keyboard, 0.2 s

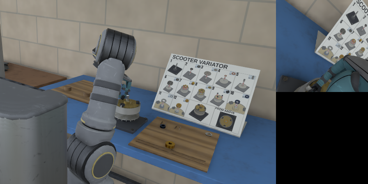R -33 346 945, 1 100 1, 83 -1 56, 4, tips 13 27 104, 13 51 105, 6 38 52. Base. Camera 456, 3 32 95, 100 -9 0

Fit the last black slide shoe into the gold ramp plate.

> w1 x4
